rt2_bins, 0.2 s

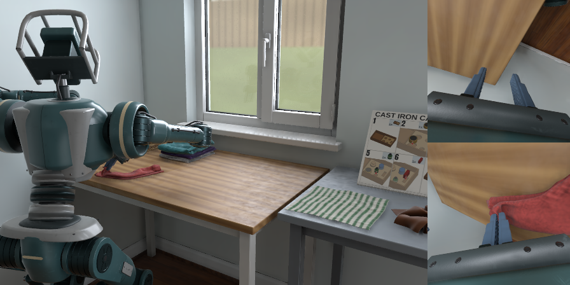R 382 46 802, 12 59 -80, -15 -79 -60, 3. L 431 254 885, 8 26 -96, -96 27 -1, 47. Base. Camera -1077 -688 1291, 95 18 -24, 18 -98 -1

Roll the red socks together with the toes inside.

0 128 124 124 143 124 128 255 128 128 128 128 128 128 146 128 128 128
